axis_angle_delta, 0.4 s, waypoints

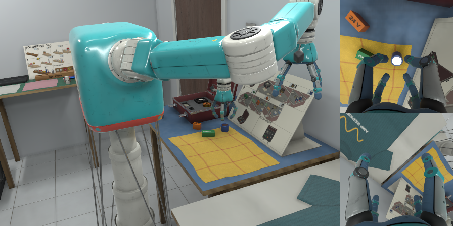R 439 -417 344, 0 0 -100, 0 100 0, 126, tips 0 -73 123, 72 0 123, 0 72 123, -72 0 123. L 477 68 75, -1 0 -100, 61 80 -1, 49, tips 0 31 123, 31 0 123, 0 -31 123, -31 0 123. Base. Camera -145 -1058 620, 29 88 -37, 94 -34 -7

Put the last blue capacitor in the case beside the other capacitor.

right position: 0.0 0.0 0.0
left position: -0.1 -0.4 -3.6; rotation: -0.99 0.12 -0.10 0.1; gripper: 4.9; thumb: 0.0 0.0 0.0; index: 0.0 0.0 0.0; middle: 0.0 0.0 0.0; ring: 0.0 0.0 0.0
base: 0.0 0.0 0.0
